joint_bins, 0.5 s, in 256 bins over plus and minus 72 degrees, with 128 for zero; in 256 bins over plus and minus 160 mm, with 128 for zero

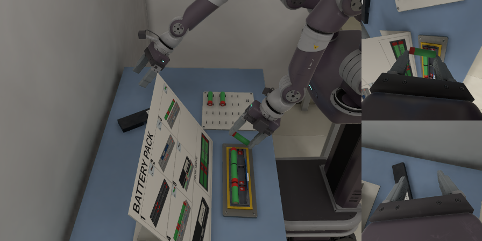R joints -12 62 -6 70 26 12 149, 725 -25 116, 65 23 -73, 34 -94 0, 78. L joints 16 -2 44 125 -24 -21 82, 391 247 80, 53 0 -85, -81 31 -50, 64. Torso joints 653. Camera 543 1000 896, 3 -71 -70, -100 -1 -4

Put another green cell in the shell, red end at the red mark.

128 128 128 128 128 128 128 211 170 151 112 112 47 120 85 147 128
